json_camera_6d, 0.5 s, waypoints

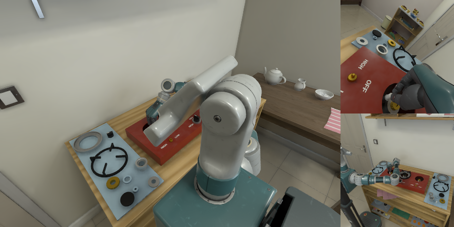R -73 69 904, 1 83 56, -76 37 -53, 0, tips 15 40 125, 16 53 126, 7 43 74, -10 40 66, -22 40 59. Base. Camera 1558, -4 -79 -61
{"arm": {"position": [-0.073, 0.069, 0.904], "rotation": [0.646, 0.424, -0.634, -0.763, 0.374, -0.528], "gripper": 0.000, "thumb": [0.015, 0.040, 0.125], "index": [0.016, 0.053, 0.126], "middle": [0.007, 0.043, 0.074], "ring": [-0.010, 0.040, 0.066], "little": [-0.022, 0.040, 0.059]}, "base": [0.000, 0.000, 0.000]}

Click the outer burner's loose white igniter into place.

{"arm": {"position": [-0.071, 0.080, 0.911], "rotation": [0.646, 0.423, -0.635, -0.763, 0.373, -0.528], "gripper": 0.001, "thumb": [0.016, 0.051, 0.121], "index": [0.019, 0.041, 0.122], "middle": [0.007, 0.043, 0.069], "ring": [-0.010, 0.040, 0.061], "little": [-0.021, 0.040, 0.055]}, "base": [0.000, 0.000, 0.000]}
